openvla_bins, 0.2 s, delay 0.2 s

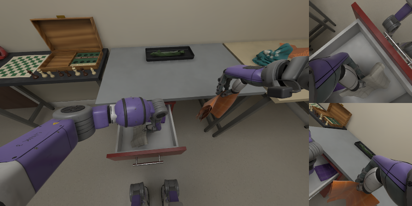R 246 -41 381, -3 51 86, -34 -82 47, 0, tips 11 36 125, 22 49 125, 5 53 126, -13 47 121. L -48 162 607, -71 45 54, -70 -37 -62, 0, tips 15 -36 125, 22 -50 125, 4 -51 126, -13 -48 122. Base. Head -5 55. Camera 1261, 0 -57 -82

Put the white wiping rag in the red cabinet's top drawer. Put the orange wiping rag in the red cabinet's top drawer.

128 128 128 128 128 128 0 128 128 128 128 128 128 128 128 128 128 128 128 135 132 135 129 133 124 0 128 128 128 128 128 128 128 128 128 128 128 128 128 128 128 128 128
